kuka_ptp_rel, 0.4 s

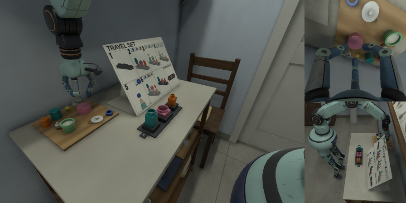R joints -9 55 69 -1 45 -84, 650 107 892, 12 2 -99, -7 100 1, 40, tips 0 -28 147, 25 14 147, -24 14 147. Torso joints 317. Base. Camera 115 239 1144, 62 -60 -50, -70 -72 1

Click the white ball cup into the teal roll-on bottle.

PTP_REL {A1 0.23, A2 14.91, A3 -28.16, A4 0.27, A5 11.88, A6 1.08}
GRIP(39.6)
